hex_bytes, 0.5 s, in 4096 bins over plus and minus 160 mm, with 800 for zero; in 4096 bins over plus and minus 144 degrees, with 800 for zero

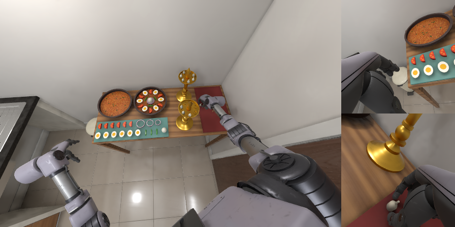R 276 894 515, -2 100 2, -48 -3 88, 15, tips 15 25 124, 22 66 125, 5 43 74, -11 40 66, -27 38 59. L -538 681 82, 6 100 -4, 47 -7 -88, 96, tips 15 12 123, 26 -105 124, 5 -106 125, -16 -106 122, -40 -102 103. Base. Camera 1744, 0 90 43, 100 0 0

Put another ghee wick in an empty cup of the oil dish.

80480680B800800800F498078647E98017807DE8008037CB80180D7DA8038017E1800800800800800800000800800800800800800800800800800800800800800800800800800
